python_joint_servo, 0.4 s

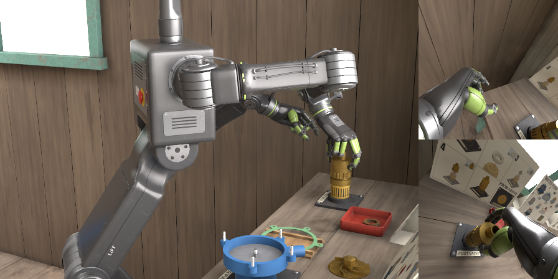R joints 95 15 -110 97 72 -101 147, 479 -99 122, 1 2 -100, 42 -91 -1, 55, tips 15 12 124, 25 82 125, 6 82 125, -10 43 56, -22 41 51. L joints 21 31 -37 130 2 -80 102, 483 107 150, 44 -57 -69, -80 -60 -2, 32, tips 15 -14 124, 15 -80 125, 6 -44 74, -10 -40 66, -22 -39 60. Torso joints 433. Base. Camera -317 -1534 641, 26 93 -27, 96 -28 -2
right.servo_j([1.667, 0.264, -1.923, 1.689, 1.265, -1.761, 2.568])
right.gripper.move(0.055)
right.move_thumb(0.015, 0.012, 0.124)
right.move_index(0.025, 0.082, 0.125)
right.move_middle(0.006, 0.082, 0.125)
right.move_ring(-0.010, 0.043, 0.056)
right.move_little(-0.022, 0.041, 0.051)
left.servo_j([0.360, 0.540, -0.639, 2.268, 0.042, -1.396, 1.776])
left.gripper.move(0.032)
left.move_thumb(0.015, -0.014, 0.124)
left.move_index(0.015, -0.080, 0.125)
left.move_middle(0.006, -0.044, 0.074)
left.move_ring(-0.010, -0.040, 0.066)
left.move_little(-0.022, -0.039, 0.060)
torso.move(0.433)
base.move(0.000, 0.000, 0.000)

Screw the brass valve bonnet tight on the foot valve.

right.servo_j([1.768, 0.502, -2.052, 2.015, 0.897, -1.307, 1.955])
right.gripper.move(0.062)
right.move_thumb(0.015, 0.008, 0.124)
right.move_index(0.024, 0.085, 0.125)
right.move_middle(0.006, 0.086, 0.125)
right.move_ring(-0.010, 0.041, 0.062)
right.move_little(-0.021, 0.040, 0.056)
left.servo_j([0.360, 0.539, -0.639, 2.270, 0.042, -1.397, 1.776])
left.gripper.move(0.033)
left.move_thumb(0.015, -0.015, 0.124)
left.move_little(-0.021, -0.039, 0.060)
